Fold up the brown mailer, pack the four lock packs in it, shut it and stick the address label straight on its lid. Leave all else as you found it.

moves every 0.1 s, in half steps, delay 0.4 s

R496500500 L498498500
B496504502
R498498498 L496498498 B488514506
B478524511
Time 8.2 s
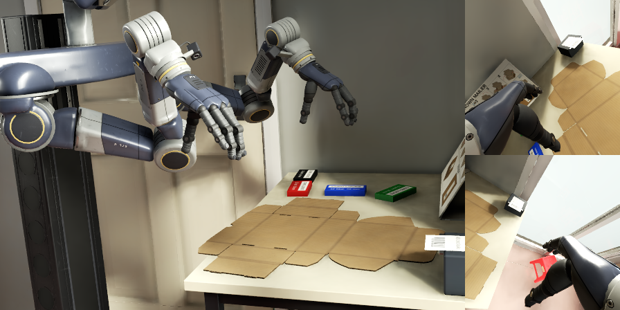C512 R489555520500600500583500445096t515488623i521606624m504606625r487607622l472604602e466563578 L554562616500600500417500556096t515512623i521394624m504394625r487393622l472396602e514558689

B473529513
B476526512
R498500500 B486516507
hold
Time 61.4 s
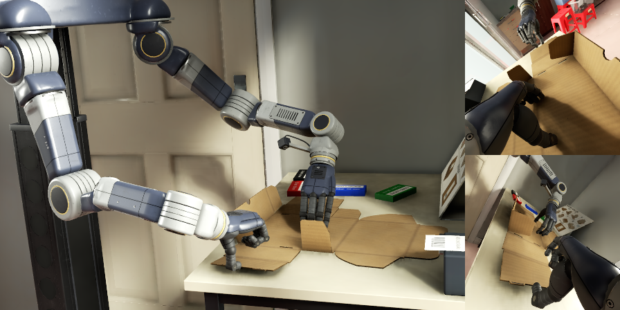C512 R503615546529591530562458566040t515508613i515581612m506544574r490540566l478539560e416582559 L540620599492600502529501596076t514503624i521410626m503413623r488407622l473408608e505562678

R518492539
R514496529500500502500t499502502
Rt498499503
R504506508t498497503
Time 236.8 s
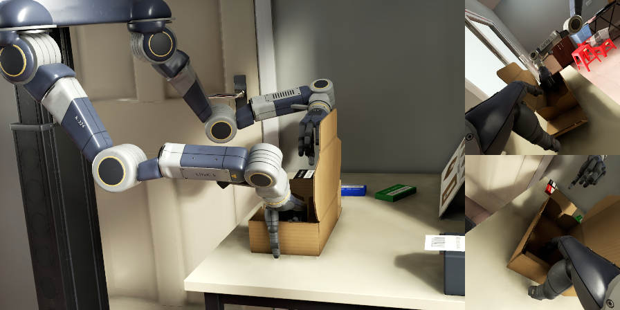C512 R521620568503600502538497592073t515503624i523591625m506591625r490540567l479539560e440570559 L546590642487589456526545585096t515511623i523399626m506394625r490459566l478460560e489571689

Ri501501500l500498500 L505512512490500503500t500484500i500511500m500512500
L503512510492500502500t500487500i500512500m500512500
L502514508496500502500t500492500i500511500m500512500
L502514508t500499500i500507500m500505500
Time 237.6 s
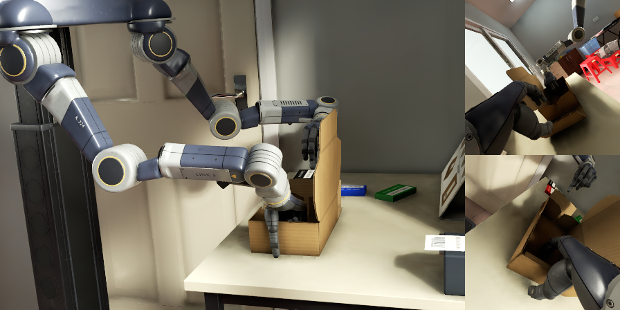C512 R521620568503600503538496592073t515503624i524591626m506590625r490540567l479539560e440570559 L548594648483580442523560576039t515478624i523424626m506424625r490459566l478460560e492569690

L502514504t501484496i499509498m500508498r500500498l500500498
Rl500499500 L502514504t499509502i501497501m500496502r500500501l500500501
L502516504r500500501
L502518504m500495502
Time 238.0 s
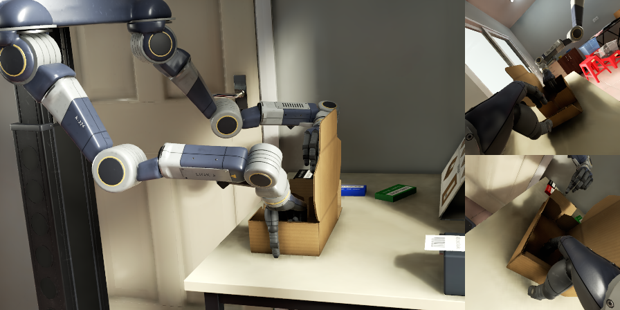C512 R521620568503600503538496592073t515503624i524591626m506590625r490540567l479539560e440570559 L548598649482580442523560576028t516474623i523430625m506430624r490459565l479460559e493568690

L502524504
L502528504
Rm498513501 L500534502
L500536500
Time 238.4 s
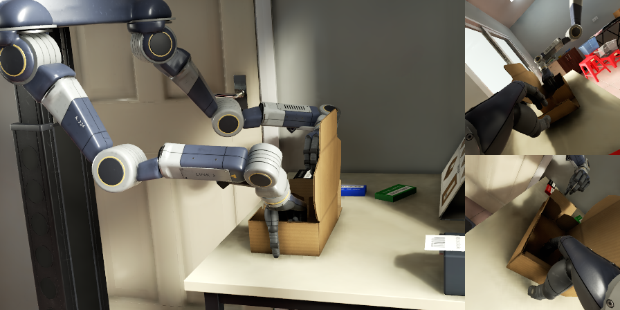C512 R521620568503600503538496592073t515503624i523591626m506590625r490540567l479539560e440570559 L549601651482580442523560576024t515471623i523432625m506432625r490460565l479461559e494567690

Rl500499500 L498534492
Ri500499500 L495528484
Rm498513502 L491516472
L486506461500502500500e480520495
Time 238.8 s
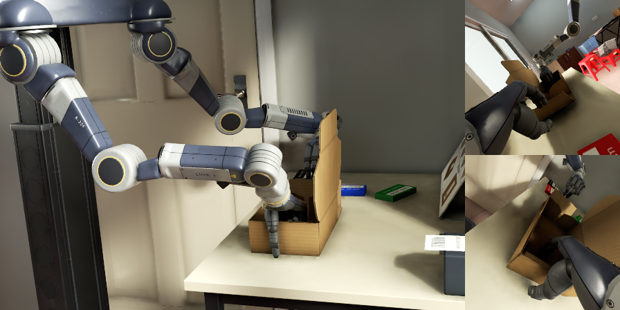C512 R521620568503600503538496592073t515503624i523591626m506591625r490540567l479539560e440570559 L549607652482580442523560576031t515476624i524431625m506430625r490460566l479461560e496566690

L486496457496500500500e478520493
Rl501499500 L486488459492500502500e481518489
L488480463486500505500
L488474467480500507500
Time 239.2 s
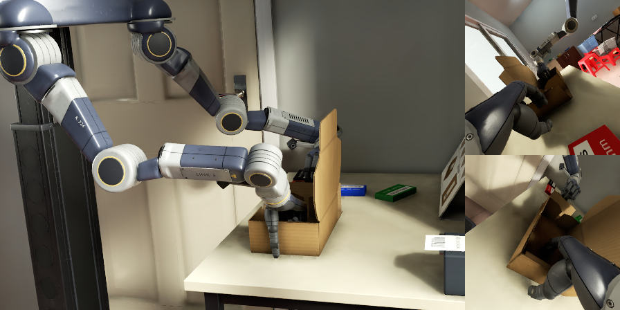C512 R521620568503600503538497592073t515503624i523591626m506591625r490540567l479539560e440570559 L548613649482580442523560576031t515476624i524431625m506430625r490460566l479461560e496567688

Ri501498499 L488474465478500507500
Rt499500500l500499500 L484480461478500505500
L484486455482500505500i500498501
Ri500501500 L483490449486500505500
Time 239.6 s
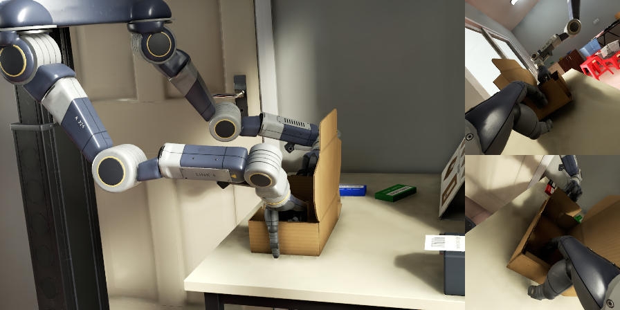C512 R521620568503600503538497592073t515503624i523591626m506591625r490540567l479539560e440570559 L545611640481576438523565573030t515476624i524431625m506431625r490460566l479460560e493570686

L483494447i500498501
Ri499501501 L479496445
L482494453502500500500
L488494463506500498500
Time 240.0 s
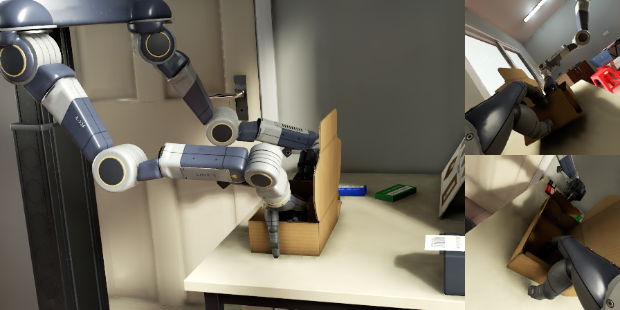C512 R521620568503600503538497592072t515503624i524589625m506591625r490540567l479539560e440570559 L542605631477564427520576561030t515476624i524431625m506430625r490460566l479461560e490573682

L492496470512500495500
L493498478514500495500
L495500488510500497500
hold
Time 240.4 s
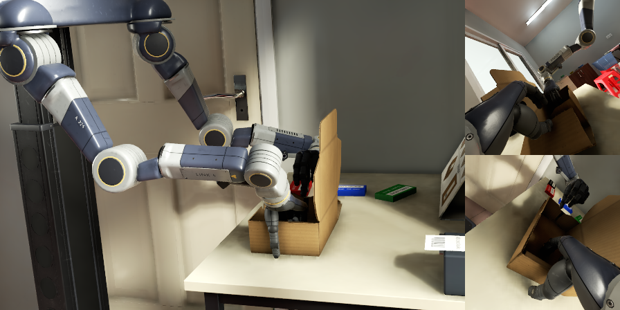C512 R521620568503600503538496592073t515503624i524591625m506591625r490540567l479539560e440570559 L538603620477563426519578560031t515476624i524429626m506430625r490460566l479460560e486577678

L500500500t500501501
hold
Lt500502501
Li500501499
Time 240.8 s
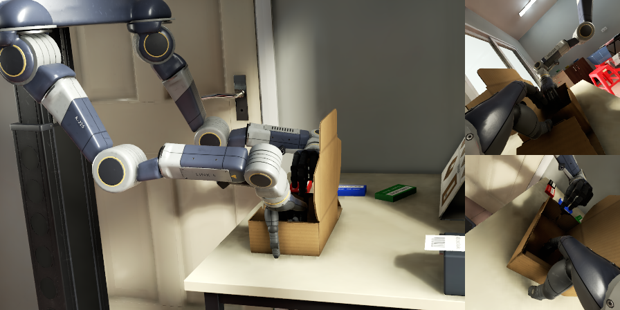C512 R521620568503600503538496592073t515503624i524591626m506591625r490540567l479539560e440570559 L537603616479570431521572566031t515475624i524429626m506430625r490460566l479461560e483578677

L500492500t500509500i500494500m500493500
L502476504t500519499i500485500m500484500
Ri500500499l500498500 L507464514502498500500t500530498i500477500m500477500
Rm499513502 L509464524506498500500t501537495i500474500m500474500
L512468531510500497500t501535492i500481499m500478500e509492520
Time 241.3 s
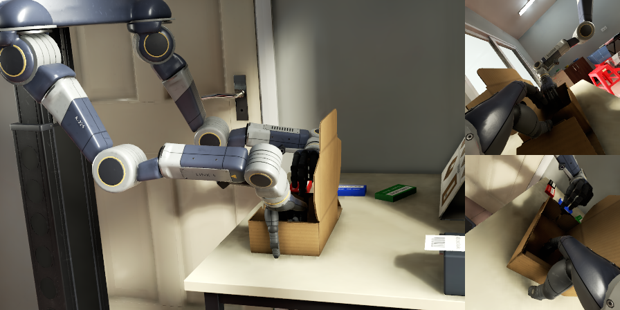C512 R521620568503600503538496592073t515503624i524591626m506591625r490540567l479539560e440570559 L537603616479570431521572566031t515476625i524430626m506430625r490460566l479461560e483578677

L514474537514502495500t501516496e513488523
Ri500500501 L516480543518500495500t500498501i500495498e515486521
L516486547520500495500t499492503e515486521
L517492549522500493500t499492503
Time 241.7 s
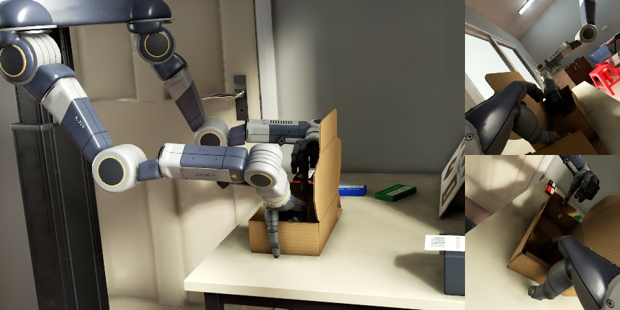C512 R521620568503600503538497592073t515503624i524590625m506591625r490540567l479539560e440570559 L538596619480571433521570568083t515505624i524407626m506408626r490460566l479460560e483578678

L518496547522500493500
L514498535520500495500
L509498522516500495500
L505498510512500497500
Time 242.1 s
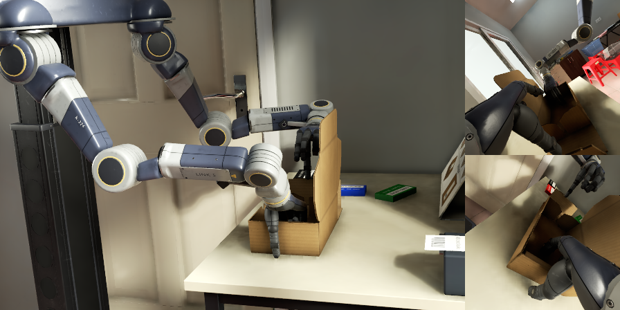C512 R521620568503600502538497592073t515503624i524591625m506591625r490540567l479539560e440570559 L541592629482580442524560576096t516517621i524399626m506394626r490460566l479460560e486575683

hold
hold
Rl501499500
hold
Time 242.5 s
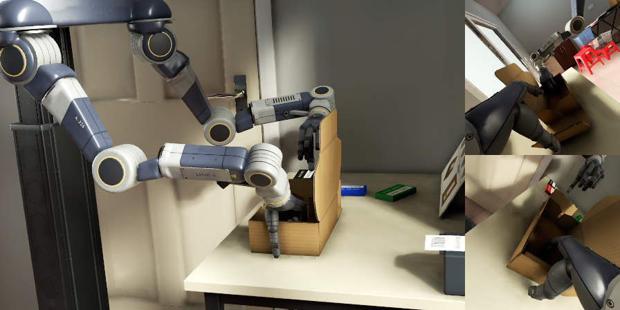C512 R521620568503600502538497592073t515503624i524591626m506591625r490540567l479539560e440570559 L545592638486588455526547584096t515513623i524398626m506394626r490460566l479460560e489573687

hold
Li499496499r500501505l500501501
Ri500500499l500499500 Li498496499m499499500r499499525l502503513
Lm498499500r496474550l499491538
Lr496442550l493459547
Rm498513502 Lr498441531l491438531
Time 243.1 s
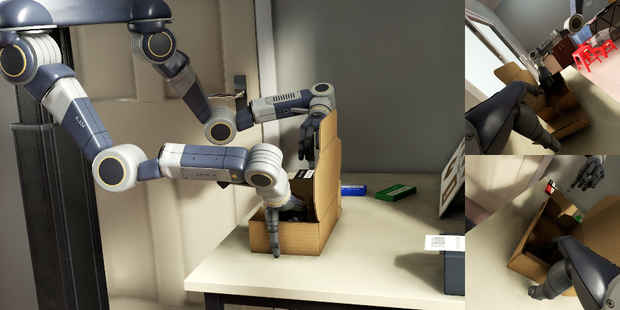C512 R521620568503600503538497592073t515503624i524591626m507591625r490540567l479539560e440570559 L545591639487589457526545585096t515512623i524398626m506394626r490460566l479461560e489572687

Ri500500501 Lr500456507l492446507
Lr501483498l499473495
Lr501491498l501489494
L500516494494502500500
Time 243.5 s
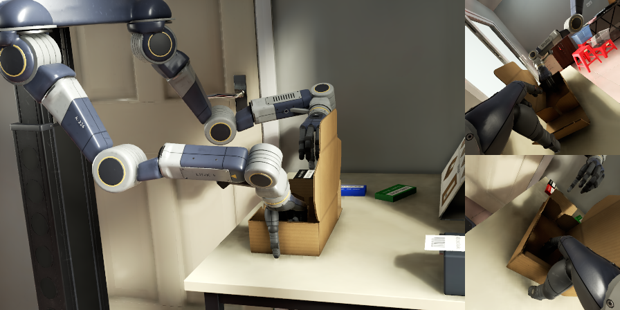C512 R521620568503600503538497592073t515503624i524591625m506591625r490540567l479539560e440570559 L545592639487589457526545585096t515512623i522396625m504393626r486425621l475441606e489572687

L497546488484502505500r500497500
L493564482476500507500
L493562478474498507500
L491554474474500507500
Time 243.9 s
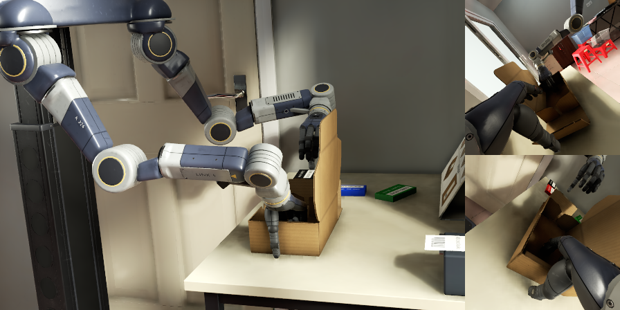C512 R521620568503600503538497592073t515503624i524591626m506591625r490540567l479539560e440570559 L545592639487589456526546585096t515512623i522396625m504393626r488395622l472400605e489572687

Rl500498500 L491546472474500507500
L491534474480500505500
L493516476492500502500
Ri500499499 L493504480
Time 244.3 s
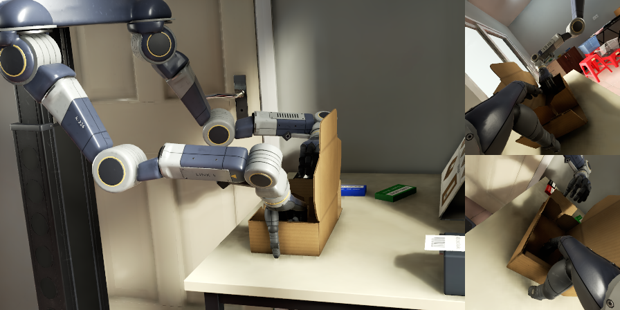C512 R521620568503600503538497592073t515503624i524591626m506591625r490540567l479539560e440570559 L543604634482579441523562575096t515512623i522396625m504393626r487393622l473399604e488574684

L495500484
L497496490
Ri500501500 L498490494
L498484494
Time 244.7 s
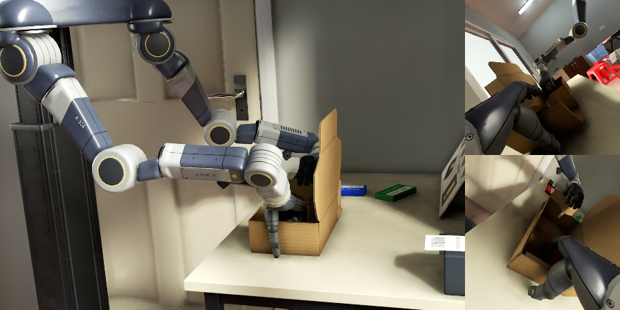C512 R521620568503600503538497592073t515503624i524591626m506591625r490540567l479539560e440570559 L541610628479571432521571567096t515512623i522396625m504393626r487393622l473399604e489574681

L498480492
Rl500499500 L495476490498500500500
L495472486496500500500t501498501
L495472482494500502500e492504502
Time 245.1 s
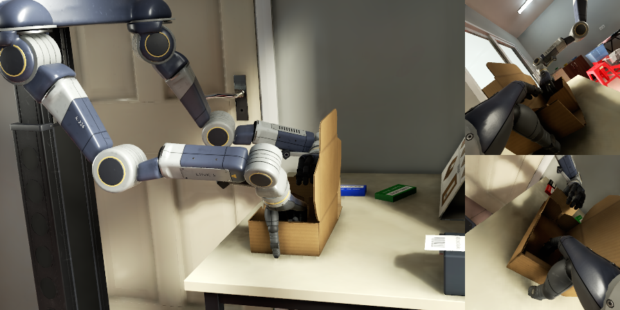C512 R521620568503600502538497592073t515503624i524590625m506591625r490540567l479539560e440570559 L541608627479571433521570568096t515513623i522396625m504393626r487393622l473399604e488575680

L493474478492500502500t501496501
L491476474492500502500
L488480471492500504500t500493503
L488486469490500505500t500492503
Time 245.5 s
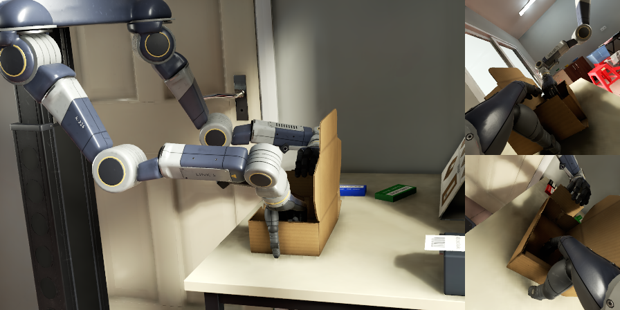C512 R521620568503600502538497592073t515503624i524591625m506591625r490540567l479539560e440570559 L540603624479570431521572566096t515515622i522396625m504393626r487393622l473399604e486576680

L490490470490500503500t500493503
Rl500499501 L491490472490500503500
L493492476490500503500
L493494480492500502500
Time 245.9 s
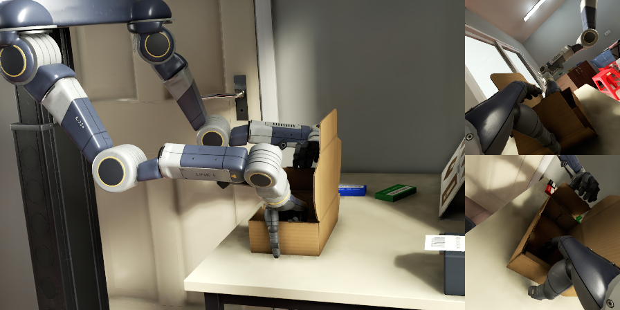C512 R521620568503600503538497592073t515503624i524591625m506591625r490540567l479539560e440570559 L538598619478565428519576562096t515514622i522396625m504393626r487393622l473399604e484577679

L493496482494500502500
L495496486
L498498492498500500500t501498500
L500500496t501498500
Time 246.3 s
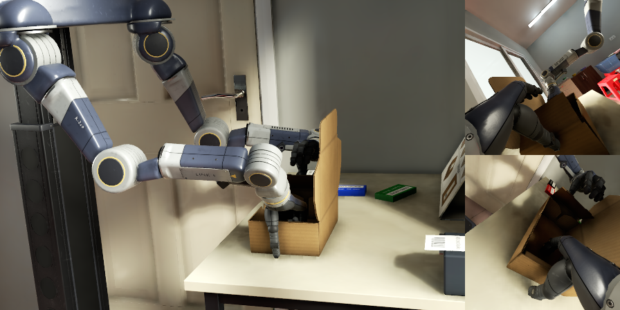C512 R521620568503600502538497592073t515503624i524591625m506591625r490540567l479539560e440570559 L536595614476560423518580557096t515510624i522396625m504393626r487393622l473399604e483579677

Lt501498500
Lt501499500
Lt500499501
Rm498512502
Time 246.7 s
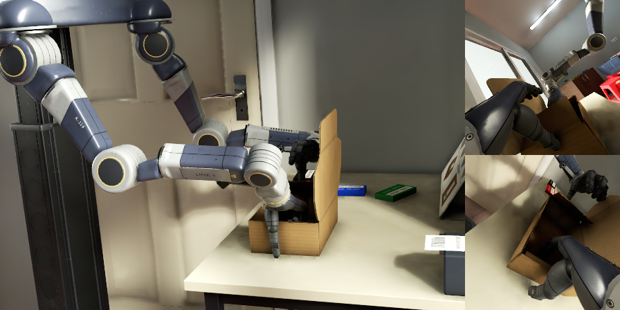C512 R521620568503600502538497592073t515503624i524591625m506591625r490540567l479539560e440570559 L535594612476558422517582555096t515511623i522396625m504393626r487393622l473399604e482579676

hold
hold
Lt500501500
Rl501499500 Lr500509501l499498499
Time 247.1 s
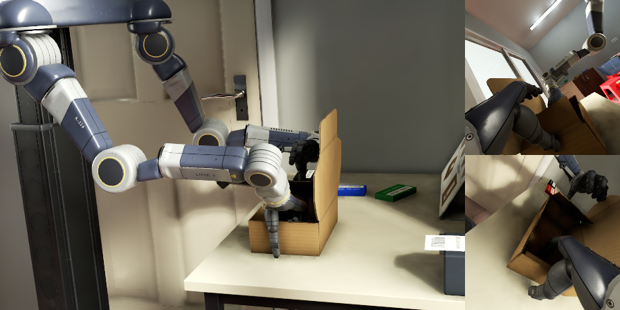C512 R521620568503600502538497592073t515503624i524591625m506591625r490540567l479539560e440570559 L535594612476558422517582555096t515512623i522396625m504393626r487393622l473399604e482579676

Li501498500m501500500r500539496l501518505
Li502498499r502563470l505549496
Lm502500500r503555450l507562471
Rl500499500 Li501499500r502528453l504542453
Lr501506474l502515460
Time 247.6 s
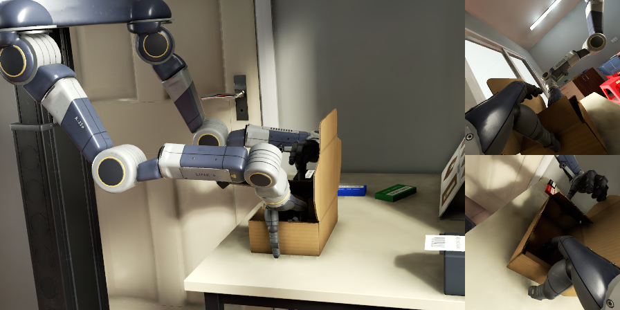C512 R521620568503600502538497592073t515503624i524591625m506591625r490540567l479539560e440570559 L536594612476558422517582555096t515512623i522396625m504393626r487393622l473399604e482579676

Ll500499482
Lt500498501l500499495
L502492504504500500500i500508501m500509499r500499496l501500498
L505474514514500497500i500512501m500512499
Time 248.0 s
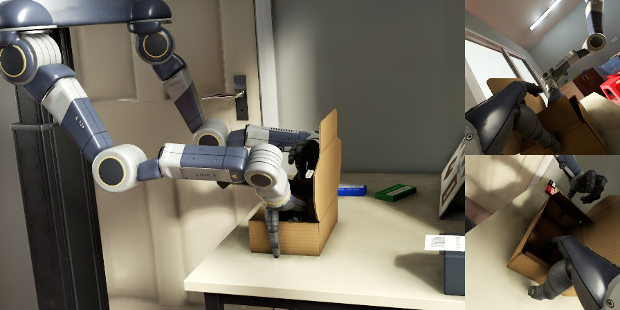C512 R521620568503600503538497592073t515503624i524591625m506591625r490540567l479539560e440570559 L536595612476558422517582555096t515514623i523394624m506393626r490460578l478461580e482579676

L507466524520500493500t500498501i500512501m500511500
L510470530522500493500i500512500m500512500
L512478535522500495500i500512500m500512500
L514490541520500495500i500511500m500512500
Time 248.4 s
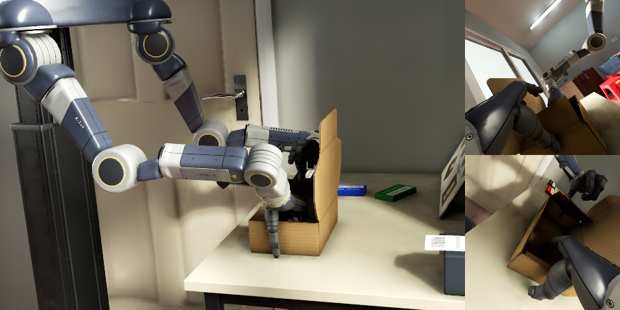C512 R521620568503600503538496592073t515503624i524591625m506591625r490540567l479539560e440570559 L536594612476559423518581556096t515514622i523396625m506395626r490460569l478461561e482579676

L516496543518500495500i500511500m500512500
Rm499512503 L514500543518500495500i500512500m500512500
L516500545518500493500t500501500i500511500m500512500
L516500545518500493500t500483503i500503499m500503499r500500499l500500499
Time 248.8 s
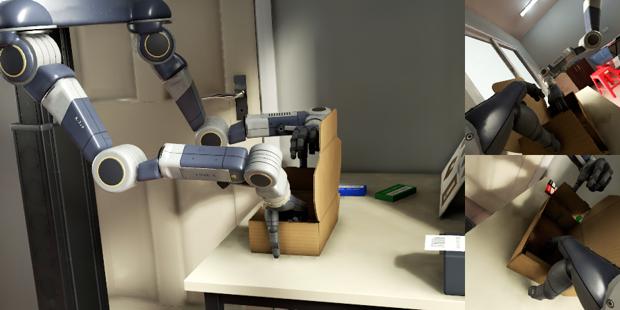C512 R521620568503600503538496592073t515503624i524591625m506591625r490540567l479539560e440570559 L538588619479572433521570568085t515512623i523413626m506411625r490460566l479461560e484578679

Rl500498500 L516502543518500495500t500493501i500503500m500502500r500500499e515482525
L514506539516500497500t500487501m500502500r501500500
L512512533510500497500t500492499r500500501
L509518526t500490499
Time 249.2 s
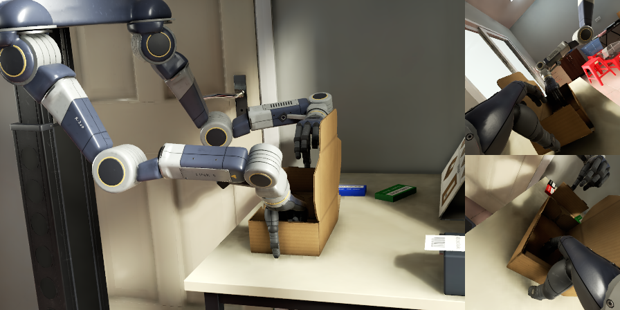C512 R521620568503600503538496592073t515503624i524591625m506591625r490540567l479539560e440570559 L542588630483581444524559577070t515512623i523427626m506426625r490460566l479461560e487575683

Rm498513501 L507524518t500490500l500500501
L505528512496500502500t500488500
Rl500499499 L502532508490500503500t500486500
L502534506490500503500t500490500i500501500r500500499
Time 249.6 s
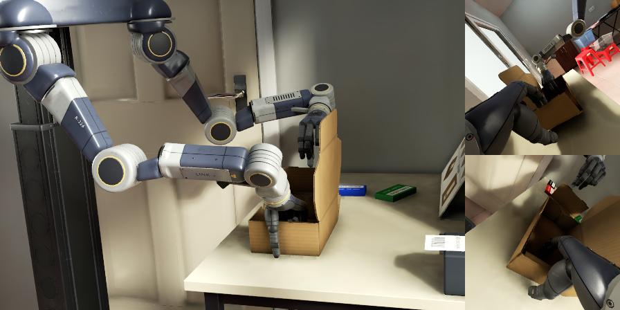C512 R521620568503600503538496592073t515503624i524591625m506590626r490540567l479539560e440570559 L545590640486587452525550583053t515498625i523429626m506429625r490460566l479461559e489572687

L502536506490500503500t501483497i499509498m500509498r500500498l500499498
L502534506490500503500t500498500i501500500m500500501r500500499l501500500
L502534506490500503500t500490498i500504499m500504499l501500499
L502534506490500503500t499504501i501495501m500495501r500500501l500500501
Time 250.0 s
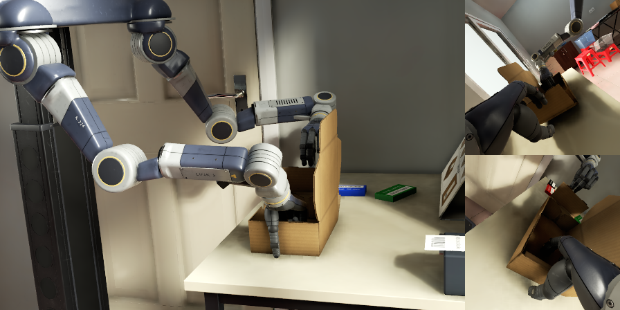C512 R521620568503600503538497592073t515503624i524591625m506591625r490540567l479539560e440570559 L546596643485585449525553581039t515484625i523430626m506430625r490460567l479461560e490572688

L502526504492500502500
L502512502
hold
hold
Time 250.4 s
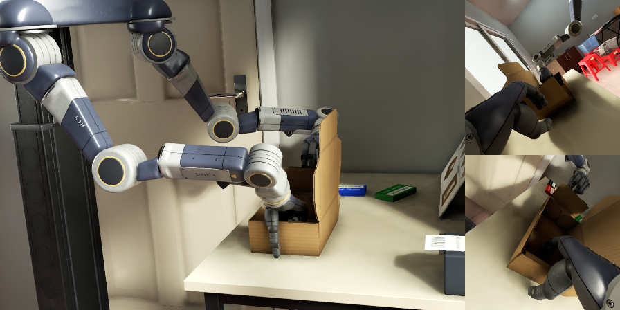C512 R521620568503600503538496592073t515503624i524591625m506591625r490540567l479539560e440570559 L546603645483580443524560577026t515474624i523433625m506433625r490460566l479461559e491571687

L495504484496500502500
Rm499513502 L490510468492500504500
L488510463490500503500
L488508465488500503500
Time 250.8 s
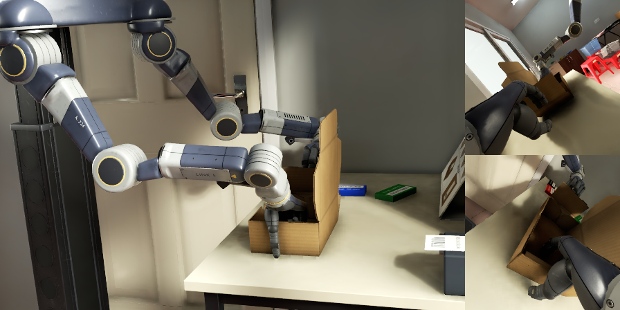C512 R521620568503600503538496592073t515503624i524591625m506591625r490540567l479539560e440570559 L547607645482578440523563574031t515476624i524430625m506430625r490460566l478461560e493569687

L486500465482502505500
Rl499498500 L486492463478500507500
L486490457480500507500
L483492451484500505500
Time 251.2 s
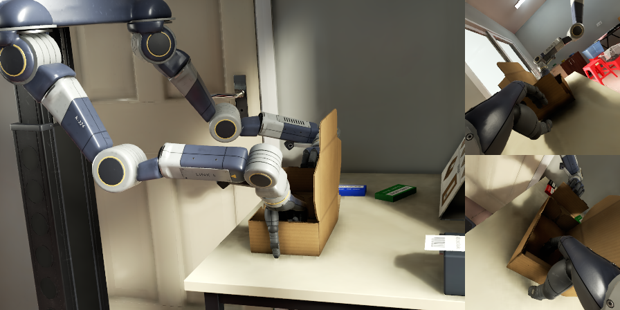C512 R521620568503600503538496592073t515503624i524591625m506591625r490540567l479539560e440570559 L545608640481574436522567571031t515476624i524430626m506430625r490460566l478461560e492571685

L481492447
L481492445
Rl499498500 L484490453504500500500e474518493
L488488463508500498500
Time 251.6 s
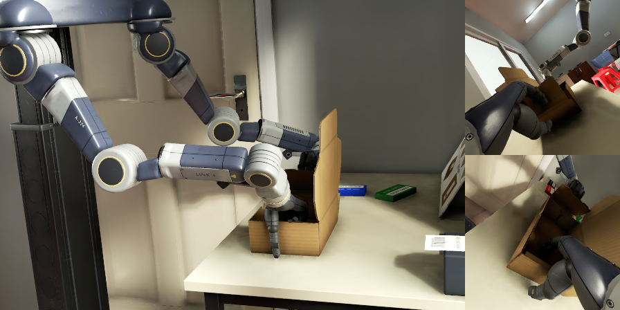C512 R521620568503600503538497592073t515503624i524591625m506591625r490540567l479539560e440570559 L542606631477563426519578560031t515476624i524430625m506430625r490460566l478461560e491573681

Rl498498500 L491492472512500495500
L493494478514500495500
L497498486510500497500
L500500494t501499500
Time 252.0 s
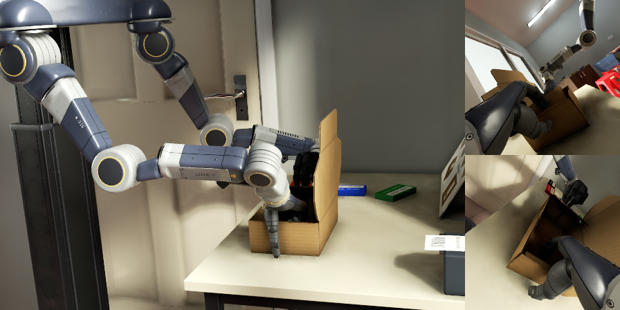C512 R521620568503600502538497592073t515503624i524591625m506591625r490540567l478539560e440570559 L538604620477561425518579558031t515476624i524430626m506430625r490460566l478461560e486577677

Rm499514501 Lt501498500
hold
hold
Rl499499500 Lt501497500
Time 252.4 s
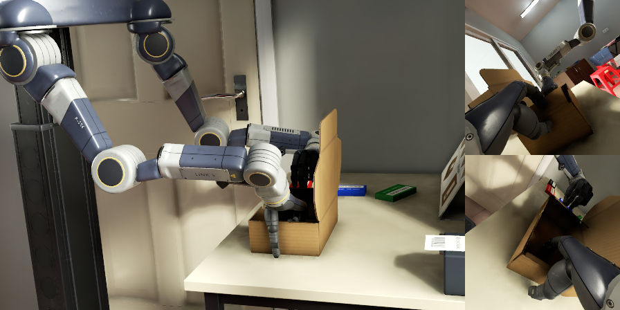C512 R521620568503600502538497592073t515503624i524591625m506591625r490540567l478538560e440570559 L537603616478568430521573565033t514478624i524430626m506430625r490460566l478461560e483578677

L500500496506500498500
L498500494516500495500
Ri500500501m500514502 L497502490526498493500
L497502490530500490500
L497502490530500490500
Ri500499500 L497504490530500492500
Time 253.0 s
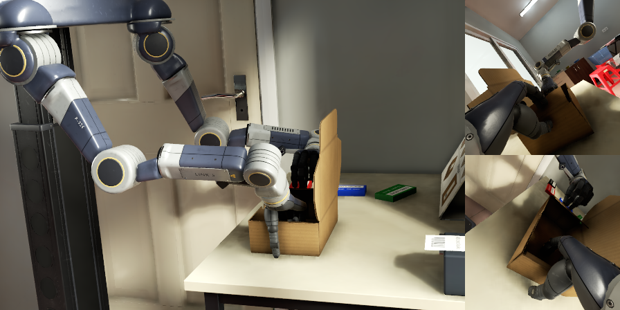C512 R521620568503600502538497592073t515503624i524591625m506591625r490540567l478539560e439570559 L537603616479570431521572566032t515477625i524430626m506430625r490460566l478461560e483578677

L497508490532500490500
L497510490534500490500
L498508492526500493500
L500504494512500495500
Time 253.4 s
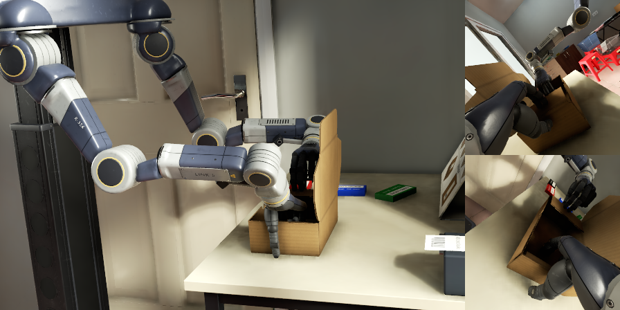C512 R521620568503600502538497592073t515503624i524591626m506591625r490540567l478539560e440570559 L536604615484584447525555580031t515475625i524430626m506430625r490460566l478461560e481579677

Lt500500499
Rl499498500
Rm500514502
Lt500502501i497499500m496498500
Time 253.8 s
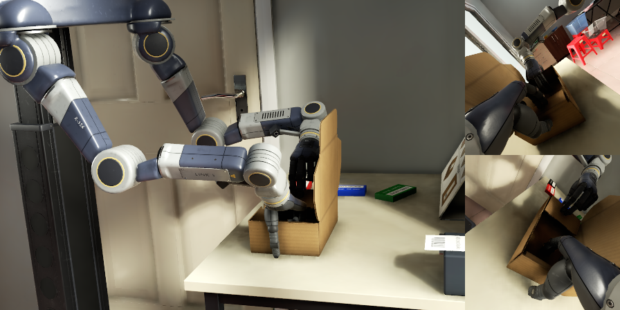C512 R521620568503600502538497592073t515503624i524591625m506591625r490540567l478539560e440570559 L536605614490594468528534590030t515475624i524430626m506430625r490460566l478461560e482579677

Lt500503501m495497500
Lm495497500
Lt500500501m496498500
Lt500498500m499500500
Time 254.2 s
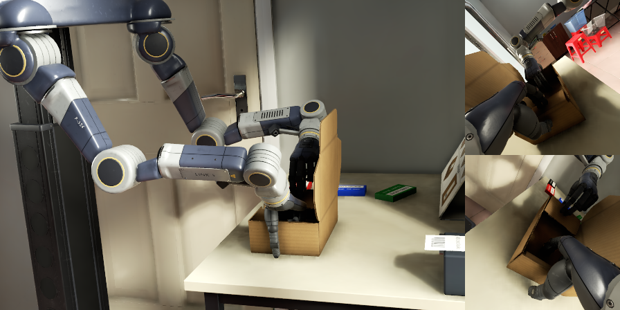C512 R521620568503600502538497592073t515503624i524591625m506591625r490540567l478539560e440570559 L536606614491594469528533590031t515476624i524430626m506430625r490460566l478461560e482579677

Lt500496500i500499500m502502500
Lt501494498m504502500
Lt501494498m505503500
Lt501494498m505505500
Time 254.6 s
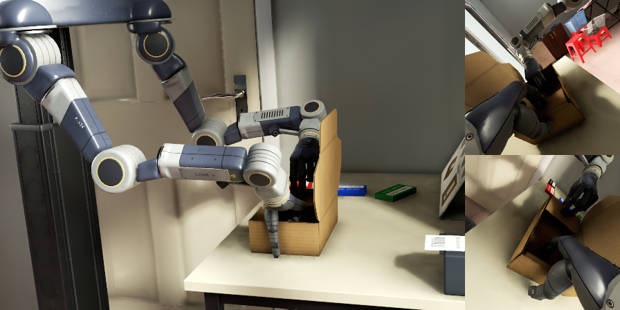C512 R521620568503600502538497592073t515503624i524591625m506591625r490540567l478539560e440570559 L536606614491594469528533590036t515479625i521429625m500426625r490460566l478461560e482579677

Lt501495498i500501500m504507499
Lt500497499m502507499
Lt500499500m499506499
hold
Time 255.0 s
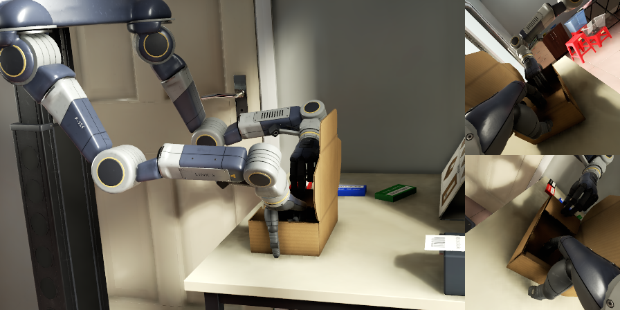C512 R521620568503600502538497592073t515503624i524591625m506591625r490540567l478539560e439570559 L536606614491594468528533590033t516476624i521428626m505427626r490460566l478461560e482579677

hold
hold
L500506496516500497500
Rm500515502 L498512494532500492500
